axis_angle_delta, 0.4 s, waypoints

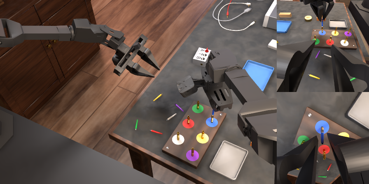R 440 -201 100, -1 -1 -100, -77 -63 1, 17. L 442 4 170, -2 -88 -47, -97 14 -21, 28. Camera -136 -346 853, 53 39 -75, 48 -87 -11

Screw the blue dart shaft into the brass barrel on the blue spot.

right position: 0.0 0.0 0.0; rotation: 0.01 0.02 1.00 46.4
left rotation: 0.64 0.58 0.50 0.1
